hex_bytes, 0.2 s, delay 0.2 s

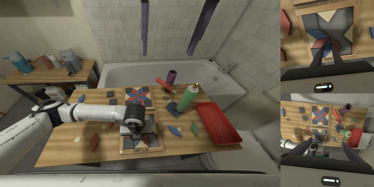R 83 134 285, 0 100 0, 100 0 0, 128. L -16 531 141, 0 100 0, 100 0 7, 36. Base. Head 0 50. Camera 564, 0 77 64, 100 0 0

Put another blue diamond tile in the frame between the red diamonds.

8008008008008008000007FF7FA802800800800C10800800800800800
